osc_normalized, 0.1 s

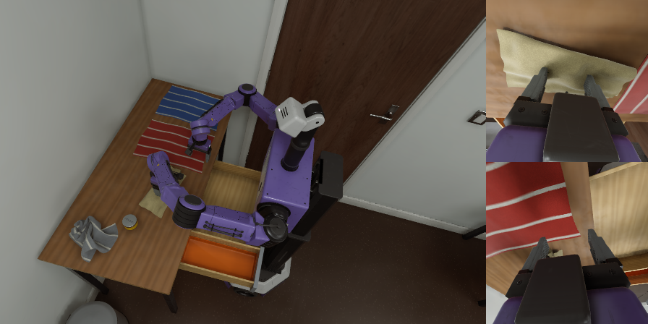R 437 -135 202, 1 0 -100, -99 11 -1, 79. L 557 47 149, 1 0 -100, -15 -99 0, 74. Base. Camera 215 655 1365, 1 -58 -82, -97 -21 14

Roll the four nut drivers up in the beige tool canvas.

[0.000, 0.000, 0.000, 0.000, 0.000, 0.000, -0.67, 0.021, 0.005, 0.000, 0.001, -0.001, 0.017, -0.57, 0.000, 0.000, 0.000]
